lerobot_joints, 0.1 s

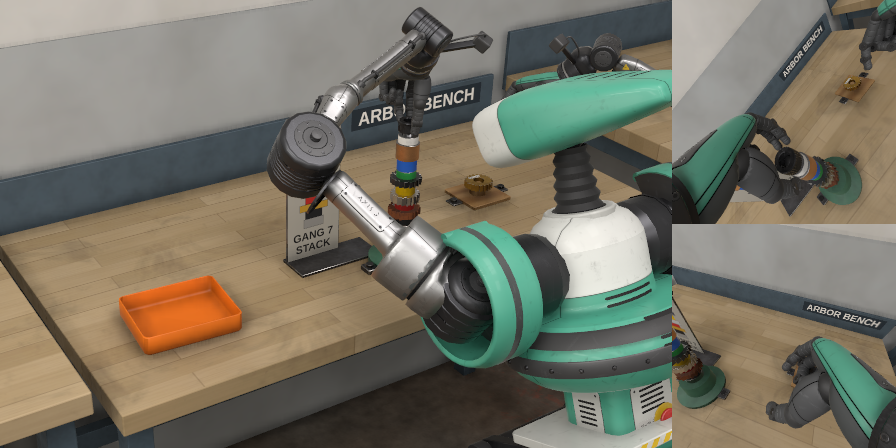R joints 123 82 -72 116 -79 68 -132, 540 -235 222, 0 50 -87, 100 0 0, 32, tips 15 15 124, 15 79 125, 6 44 74, -10 40 66, -22 39 60. L joints 147 29 -87 97 94 -82 50, 548 -3 281, 1 1 -100, -93 36 -1, 48, tips 15 -15 125, 24 -78 125, 6 -78 125, -10 -41 62, -21 -39 58. Torso joints 73. Base. Camera -769 1017 957, 74 -49 -47, -54 -84 2
{"right_j1.pos": 122.7, "right_j2.pos": 81.6, "right_j3.pos": -72.1, "right_j4.pos": 116.4, "right_j5.pos": -78.9, "right_j6.pos": 68.2, "right_j7.pos": -132.0, "right_grip.pos": 33, "right_thumb_x.pos": 15.4, "right_thumb_y.pos": 14.6, "right_thumb_z.pos": 124.5, "right_index_x.pos": 15.1, "right_index_y.pos": 79.2, "right_index_z.pos": 125.2, "right_middle_x.pos": 6.1, "right_middle_y.pos": 43.5, "right_middle_z.pos": 73.9, "right_ring_x.pos": -10.0, "right_ring_y.pos": 40.5, "right_ring_z.pos": 66.2, "right_little_x.pos": -21.6, "right_little_y.pos": 39.1, "right_little_z.pos": 59.7, "left_j1.pos": 147.0, "left_j2.pos": 29.3, "left_j3.pos": -87.0, "left_j4.pos": 96.9, "left_j5.pos": 93.9, "left_j6.pos": -81.5, "left_j7.pos": 50.1, "left_grip.pos": 50, "left_thumb_x.pos": 15.3, "left_thumb_y.pos": -14.9, "left_thumb_z.pos": 124.7, "left_index_x.pos": 24.0, "left_index_y.pos": -78.2, "left_index_z.pos": 125.4, "left_middle_x.pos": 6.2, "left_middle_y.pos": -78.3, "left_middle_z.pos": 125.4, "left_ring_x.pos": -9.7, "left_ring_y.pos": -40.6, "left_ring_z.pos": 62.3, "left_little_x.pos": -21.4, "left_little_y.pos": -39.0, "left_little_z.pos": 58.0, "t1.pos": 73.2, "forward.pos": 0.0, "left.pos": 0.0, "turn_left.pos": 0.0}

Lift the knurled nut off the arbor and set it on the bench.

{"right_j1.pos": 122.8, "right_j2.pos": 81.6, "right_j3.pos": -72.0, "right_j4.pos": 116.4, "right_j5.pos": -78.8, "right_j6.pos": 68.4, "right_j7.pos": -132.0, "right_grip.pos": 33, "right_thumb_x.pos": 15.5, "right_thumb_y.pos": 14.6, "right_thumb_z.pos": 124.5, "right_index_x.pos": 14.6, "right_index_y.pos": 79.5, "right_index_z.pos": 125.2, "right_middle_x.pos": 6.9, "right_middle_y.pos": 43.5, "right_middle_z.pos": 74.1, "right_ring_x.pos": -10.1, "right_ring_y.pos": 40.8, "right_ring_z.pos": 66.3, "right_little_x.pos": -21.4, "right_little_y.pos": 39.1, "right_little_z.pos": 59.7, "left_j1.pos": 138.0, "left_j2.pos": 32.1, "left_j3.pos": -78.9, "left_j4.pos": 92.3, "left_j5.pos": 104.0, "left_j6.pos": -76.8, "left_j7.pos": 15.5, "left_grip.pos": 51, "left_thumb_x.pos": 15.1, "left_thumb_y.pos": -15.1, "left_thumb_z.pos": 124.7, "left_index_x.pos": 24.0, "left_index_y.pos": -78.8, "left_index_z.pos": 125.4, "left_middle_x.pos": 6.1, "left_middle_y.pos": -78.4, "left_middle_z.pos": 125.3, "left_ring_x.pos": -9.7, "left_ring_y.pos": -40.6, "left_ring_z.pos": 64.3, "left_little_x.pos": -21.4, "left_little_y.pos": -39.0, "left_little_z.pos": 59.6, "t1.pos": 72.5, "forward.pos": 0.1, "left.pos": 0.0, "turn_left.pos": 0.0}
